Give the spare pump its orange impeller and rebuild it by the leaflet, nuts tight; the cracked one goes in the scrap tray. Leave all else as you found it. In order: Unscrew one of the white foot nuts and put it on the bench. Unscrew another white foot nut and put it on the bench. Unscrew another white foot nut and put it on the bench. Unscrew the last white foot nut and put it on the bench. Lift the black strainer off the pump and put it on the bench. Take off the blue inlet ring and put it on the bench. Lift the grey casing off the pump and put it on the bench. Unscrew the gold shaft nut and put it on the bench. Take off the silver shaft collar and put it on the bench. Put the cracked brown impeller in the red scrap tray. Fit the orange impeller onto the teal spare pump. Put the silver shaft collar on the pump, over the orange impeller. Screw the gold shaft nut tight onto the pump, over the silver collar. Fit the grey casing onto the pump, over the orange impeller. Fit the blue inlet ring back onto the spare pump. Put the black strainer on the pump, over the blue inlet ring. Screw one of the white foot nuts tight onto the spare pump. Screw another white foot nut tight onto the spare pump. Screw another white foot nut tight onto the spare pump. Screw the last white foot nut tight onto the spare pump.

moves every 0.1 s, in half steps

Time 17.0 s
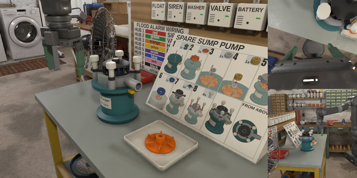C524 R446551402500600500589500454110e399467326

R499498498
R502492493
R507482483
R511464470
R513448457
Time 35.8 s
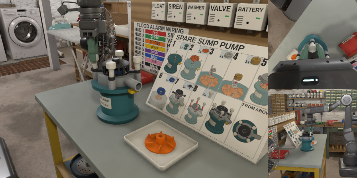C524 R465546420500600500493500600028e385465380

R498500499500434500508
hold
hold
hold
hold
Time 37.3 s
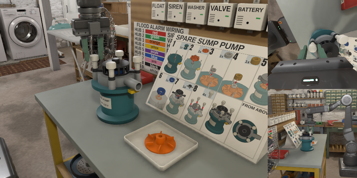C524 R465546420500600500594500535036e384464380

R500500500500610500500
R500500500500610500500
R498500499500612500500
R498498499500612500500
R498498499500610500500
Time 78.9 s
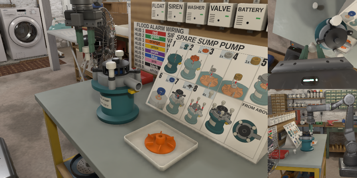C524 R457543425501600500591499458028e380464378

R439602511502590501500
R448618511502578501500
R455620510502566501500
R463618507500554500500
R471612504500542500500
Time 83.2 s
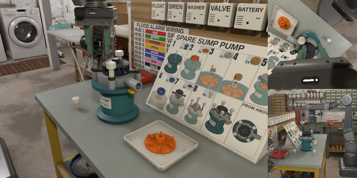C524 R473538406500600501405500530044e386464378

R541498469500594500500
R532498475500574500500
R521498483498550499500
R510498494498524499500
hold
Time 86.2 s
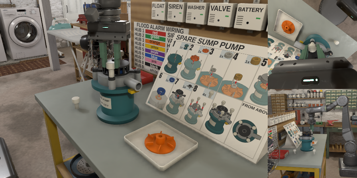C524 R481547400500600500403500525028e393466380

R498500499500390500500
R498500499500390500500
R498500499500388500500
R498500499500388500500
R498500499500390500500
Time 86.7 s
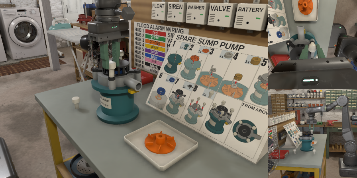C524 R481547400500600500437500423028e393466380

R498500499500390500500
R498500499500390500500
R498500499500390500500
R498500499500390500500
R496500498500390500500
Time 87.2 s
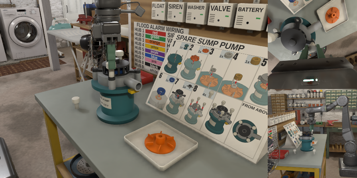C524 R481546400500600500534500406028e393466380

R496500498500390500500
R496500498500388500500
R496500498500388500500
R498500499500390500500
R498500499500390500500
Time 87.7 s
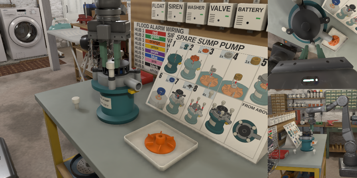C524 R481546400500600500598500481028e393466380

R498500499500390500500
R498500499500390500500
R498500499500390500500
R498500499500388500500
R498500499500388500500
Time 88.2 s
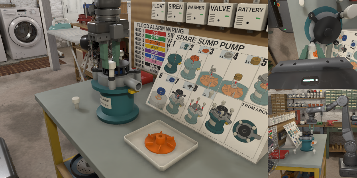C524 R481546400500600500566500575028e393466380

R498500499500390500500
R498500499500390500500
R498502499500398500510
R498502499500436500508
R498502499500476500500
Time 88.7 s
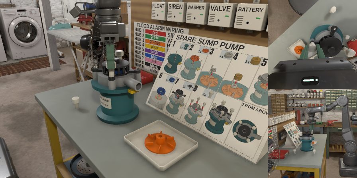C524 R481546400500600500484500599032e393466380

hold
R498498499501508498500
R498498499500546500500
R498498499500588500500
R500500500500608500500
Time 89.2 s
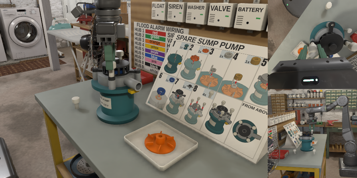C524 R481547400500600500505500600036e393466380

R497498501500610500500
R497498501500610500500
R498498499500610500500
R500500500500610500500
R500500500500610500500
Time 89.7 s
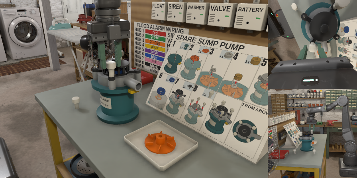C524 R481547400500600500593500538036e393466380

R497500501500610500500
R498498499500610500500
R498498499500610500500
R498500499500612500500
R497500501500612500500
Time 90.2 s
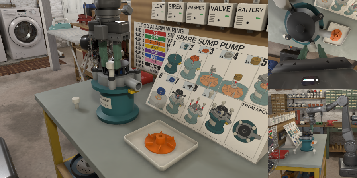C524 R481547400500600500580500440036e393466380

R497498501502610501500
R498498499502610501500
R498498499500610500500
R500500500500610500500
R498500499500610500500
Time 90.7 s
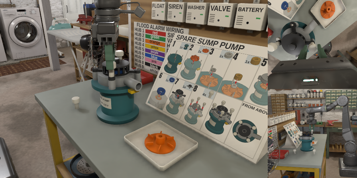C524 R481547400500600500489500401036e393466380

R498500499500610500500
R497498501500610500500
R497498501500610500500
R498500499500610500500
R498500499500610500500
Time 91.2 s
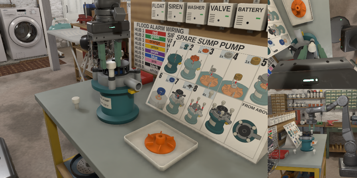C524 R481547400500600500409500459036e393466380

R500498500502610501500
R500498500500610500500
R498500499500612500500
R497500501500612500500
R498498499500602500500
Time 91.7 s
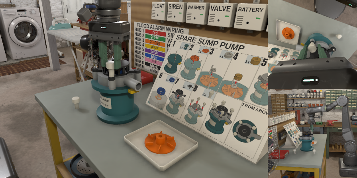C524 R481547400500600500418500558036e393466380

R498498499500564500500
hold
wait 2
R498500499500500500485
hold
hold
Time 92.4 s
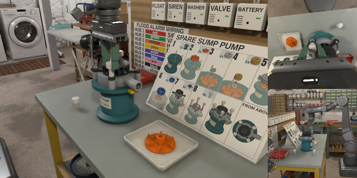C524 R481547400500600500438499578036e393466380

hold
hold
R500498500
R500498500501476498500
R500498500501432498500
